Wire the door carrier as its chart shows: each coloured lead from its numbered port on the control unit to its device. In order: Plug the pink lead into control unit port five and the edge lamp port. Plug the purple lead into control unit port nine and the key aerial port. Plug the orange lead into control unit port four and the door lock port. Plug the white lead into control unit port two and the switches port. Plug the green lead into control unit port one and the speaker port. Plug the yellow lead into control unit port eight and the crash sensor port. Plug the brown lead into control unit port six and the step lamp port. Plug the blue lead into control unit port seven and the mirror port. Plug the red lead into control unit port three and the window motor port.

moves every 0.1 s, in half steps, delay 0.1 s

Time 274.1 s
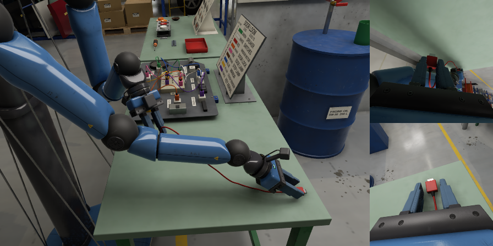C534 R580652385581557492490500400037e455596389 L477617412536582456577500563023e417616489

hold
R501500502500500500463
hold
hold
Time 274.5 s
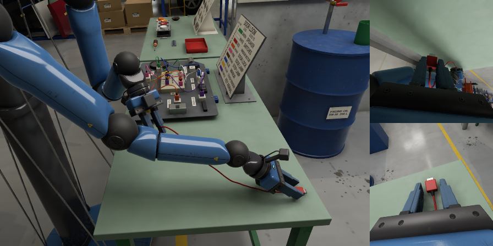C534 R580652385582557492490500400037e455596389 L477617412536582456577500563023e417616489

hold
hold
hold
hold
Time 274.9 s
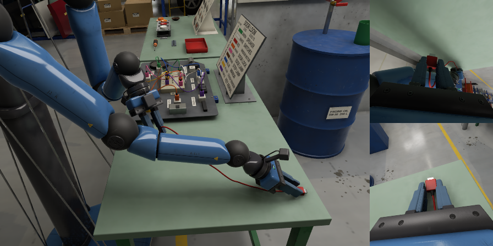C534 R580652385582557492490500400023e455596390 L477617412536582456577500563023e417616489

hold
R480484502499500491500
R460468506500500483500 L504500499502500499500
R454464508502502486500 L518502502505502497500
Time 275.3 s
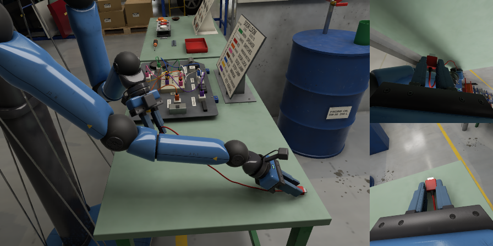C534 R579651385583555492490500400023e452598390 L478617412536582456577500563023e417616489

R461464511506504491500 L536506502509506496500
R476474515512506496500 L562510505515508494500
R491482519516508501500 L586512510520510493500
R502486523517510507500 L602510519523514494500
